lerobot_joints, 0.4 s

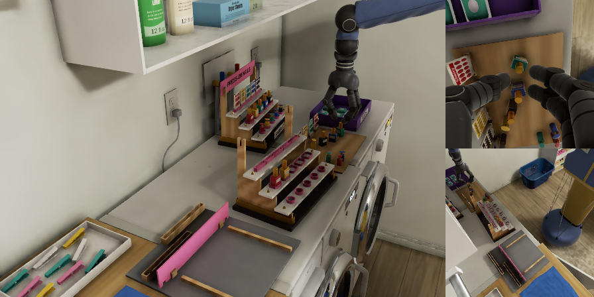R joints 107 52 -128 72 -70 18 -60, 844 -630 92, -2 1 -100, -98 18 2, 23, tips 0 -24 177, 15 22 178, -15 22 178. Torso joints 738. Camera 431 815 720, 48 -75 -46, -85 -53 -4
{"j1.pos": 107.3, "j2.pos": 51.6, "j3.pos": -128.4, "j4.pos": 71.5, "j5.pos": -70.4, "j6.pos": 18.1, "j7.pos": -60.2, "grip.pos": 15, "thumb_x.pos": 0.0, "thumb_y.pos": -23.9, "thumb_z.pos": 176.6, "index_x.pos": 15.2, "index_y.pos": 21.9, "index_z.pos": 178.3, "middle_x.pos": -15.2, "middle_y.pos": 22.2, "middle_z.pos": 177.9, "t1.pos": 737.9}

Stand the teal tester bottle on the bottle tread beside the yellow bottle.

{"j1.pos": 107.3, "j2.pos": 51.5, "j3.pos": -128.4, "j4.pos": 71.4, "j5.pos": -70.2, "j6.pos": 17.8, "j7.pos": -60.1, "grip.pos": 15, "thumb_x.pos": 0.0, "thumb_y.pos": -24.0, "thumb_z.pos": 176.5, "index_x.pos": 15.2, "index_y.pos": 22.1, "index_z.pos": 178.2, "middle_x.pos": -15.2, "middle_y.pos": 22.4, "middle_z.pos": 177.8, "t1.pos": 737.9}
